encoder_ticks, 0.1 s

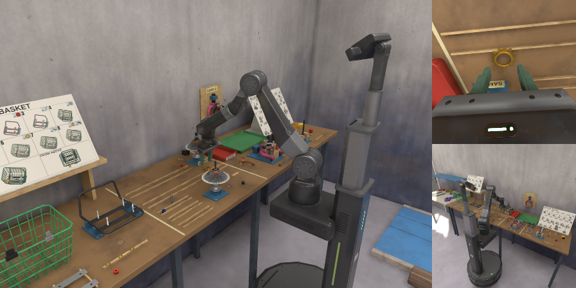R joints -15 45 81 -2 47 16, 618 71 53, 12 0 -99, 0 100 0, 51. Torso joints 445. Base. Camera -481 1251 812, 61 -70 -38, -76 -65 -1
1882,2557,2974,2023,2581,2229,51,445,0,0,2048

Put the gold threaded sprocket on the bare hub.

1880,2574,2979,2015,2554,2238,51,445,0,0,2048
